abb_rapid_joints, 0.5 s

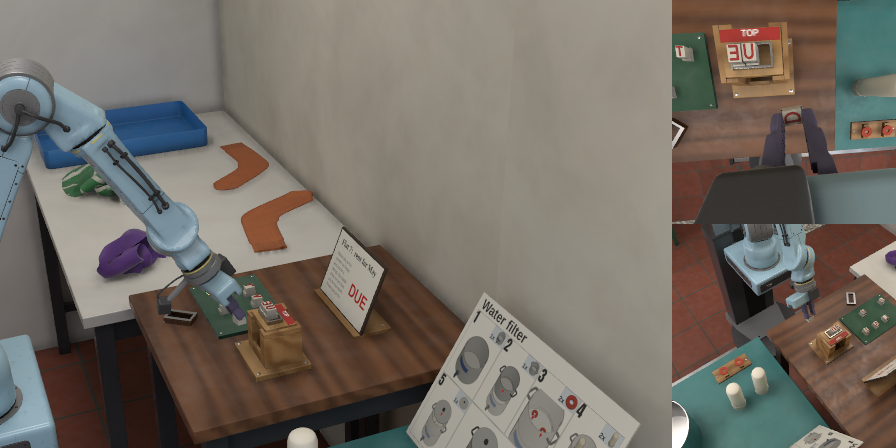R joints 18 18 8 130 -23 4 1, 514 -80 147, 48 -7 -87, 12 -98 14, 18. Torso joints 521. Base. Camera 95 -1497 991, 36 83 -42, 91 -41 -1
MoveAbsJ [17.5,18.0,8.2,129.6,-23.0,4.5,1.2], vmax, fine, tool0;
g_MoveTo 18.2;
Set_torso [521.2];
Set_base [0.0,0.0,0.0];

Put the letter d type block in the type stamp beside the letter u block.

MoveAbsJ [43.4,25.9,37.6,121.3,-24.4,17.7,-33.8], vmax, fine, tool0;
g_MoveTo 9.8;
Set_base [0.0,-0.2,0.0];
